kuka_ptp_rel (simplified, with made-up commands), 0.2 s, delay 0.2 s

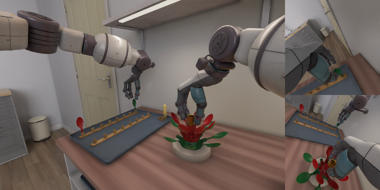R joints 100 28 -67 90 79 -67 -11, 785 50 129, 0 0 -100, 39 92 0, 34, tips 21 31 153, 34 85 155, 9 85 155. L joints 130 35 -122 56 76 -87 114, 926 500 120, 2 1 -100, 5 -100 -1, 33, tips 21 -31 153, 34 -84 155, 9 -84 155. Torso joints 412. Base. Camera 348 -147 323, 70 68 -23, 68 -73 -7

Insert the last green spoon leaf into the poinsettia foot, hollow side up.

R: PTP_REL {A1 -0.15, A2 -0.06, A3 -0.08, A4 -0.15, A5 -0.02, A6 0.10, A7 -0.10}
R: GRIP(19.3)
R: SET_thumb({thumb_x 0.0, thumb_y -2.9, thumb_z 0.0})
R: SET_index({index_x 0.0, index_y -0.8, index_z -1.0})
R: SET_middle({middle_x 0.0, middle_y -2.4, middle_z -1.0})
L: PTP_REL {A1 -1.13, A2 -0.67, A3 -0.52, A4 -1.27, A5 0.37, A6 1.12, A7 0.00}
L: GRIP(17.2)
L: SET_thumb({thumb_x 0.1, thumb_y -2.8, thumb_z 0.0})
L: SET_index({index_x 0.0, index_y 3.8, index_z 0.0})
L: SET_middle({middle_x 0.0, middle_y 3.5, middle_z 0.0})
SET_torso({t1 1.3})
